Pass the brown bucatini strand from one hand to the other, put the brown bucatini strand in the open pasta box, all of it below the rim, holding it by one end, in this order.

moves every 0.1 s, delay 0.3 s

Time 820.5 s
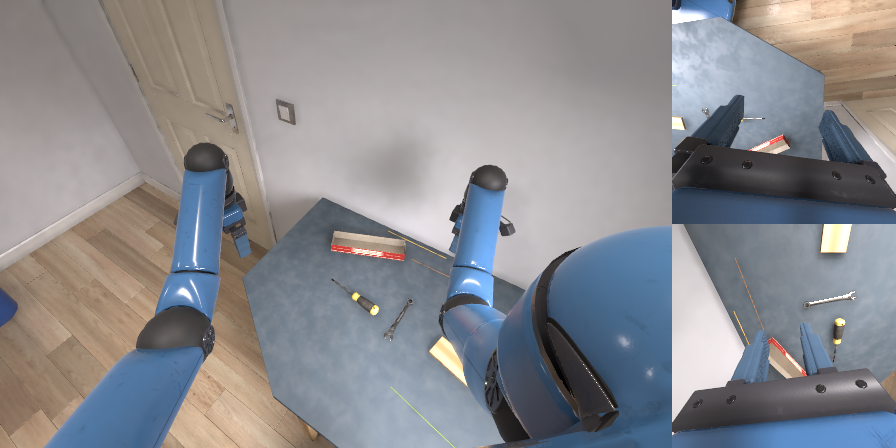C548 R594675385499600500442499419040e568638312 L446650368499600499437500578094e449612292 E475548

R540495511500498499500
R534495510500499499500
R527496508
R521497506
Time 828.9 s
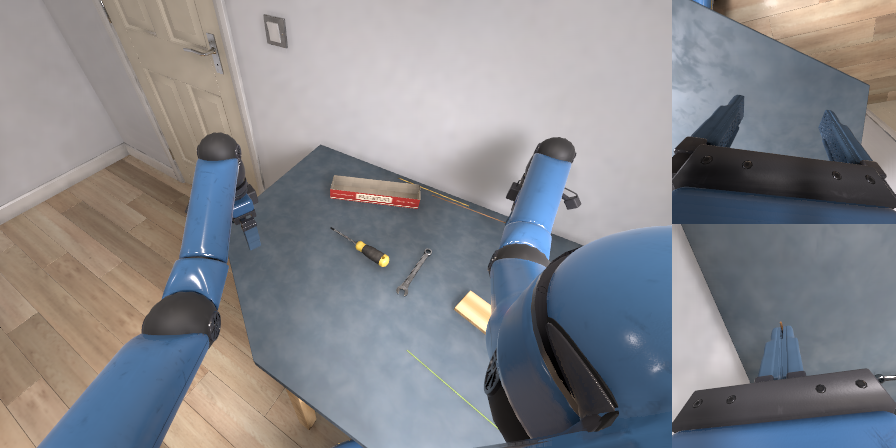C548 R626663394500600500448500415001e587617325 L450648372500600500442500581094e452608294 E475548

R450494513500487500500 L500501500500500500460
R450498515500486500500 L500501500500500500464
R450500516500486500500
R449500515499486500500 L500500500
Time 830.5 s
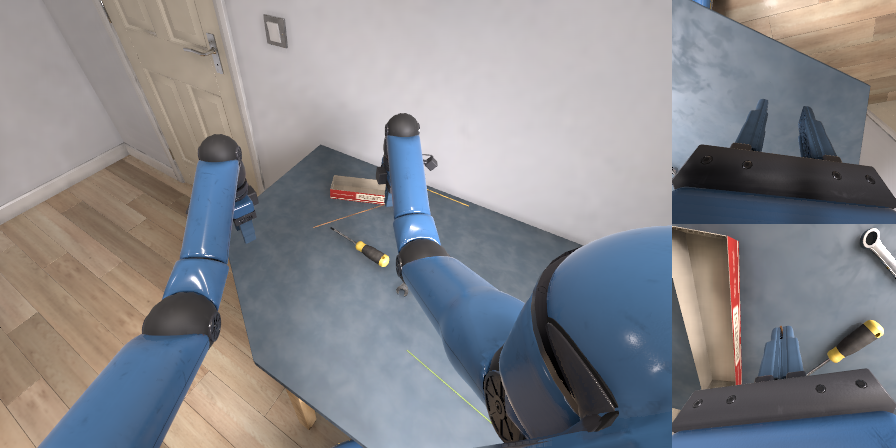C548 R543657408501600500517500401001e545622331 L450649372500600500442500581040e452609294 E475548

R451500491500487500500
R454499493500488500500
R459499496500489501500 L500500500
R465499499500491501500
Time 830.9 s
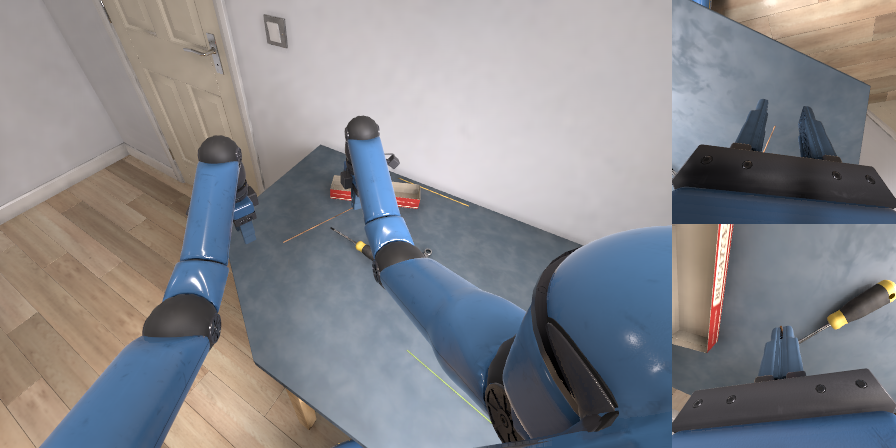C548 R517657404500600500539500408001e534622330 L450649372500600500442500581040e452609294 E475548

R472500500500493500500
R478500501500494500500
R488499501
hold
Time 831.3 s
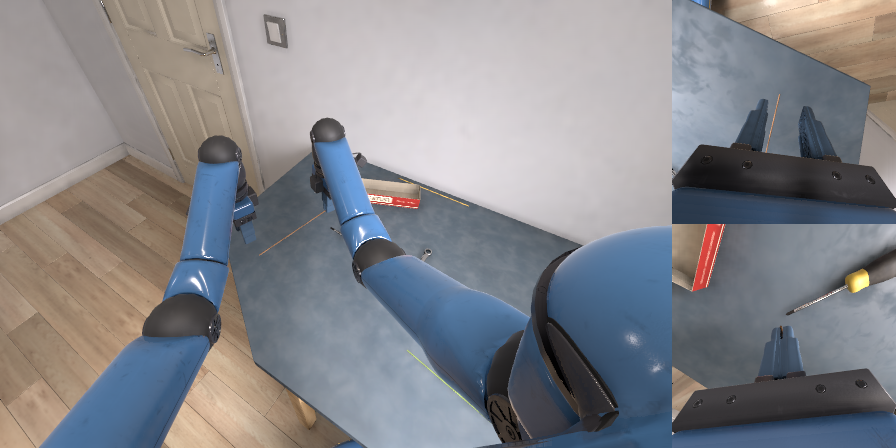C548 R499657402500600500554500416001e525619330 L450649372500600500442500581040e452609294 E475548

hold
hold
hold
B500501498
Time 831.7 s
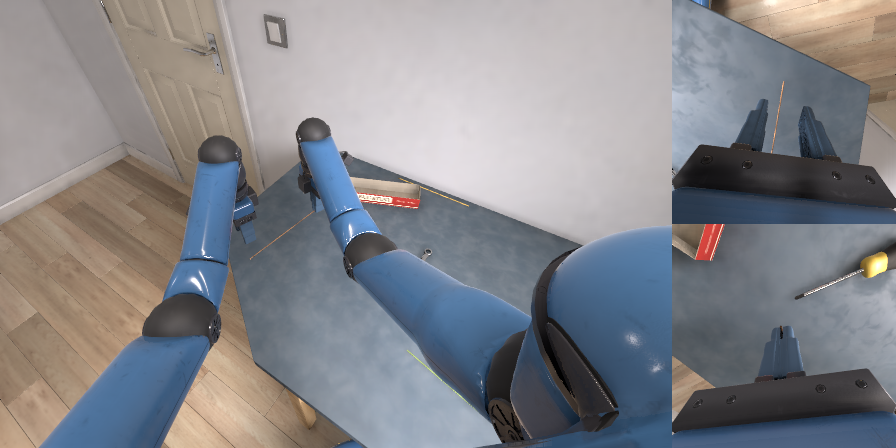C548 R493657402501600500558499419001e522617330 L450649372500600500442500581040e452609294 E475548

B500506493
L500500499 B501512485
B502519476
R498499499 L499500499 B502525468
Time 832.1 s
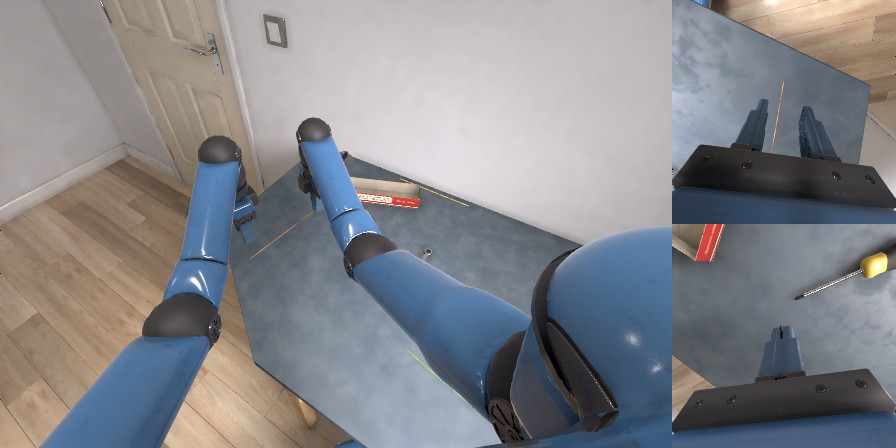C548 R493657402500600500558500419001e522617330 L450649372500600500442500581040e452609294 E475548

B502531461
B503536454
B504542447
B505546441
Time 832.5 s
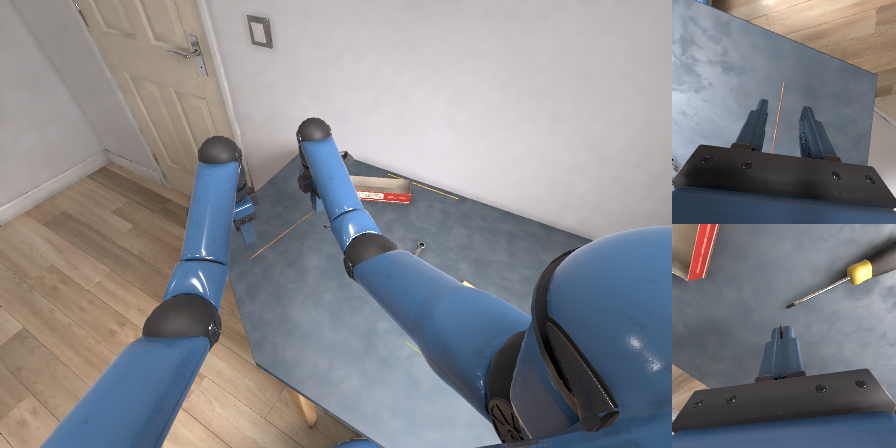C548 R493657402500600500558500419001e522617330 L450649372500600500442500581040e451609294 E475548

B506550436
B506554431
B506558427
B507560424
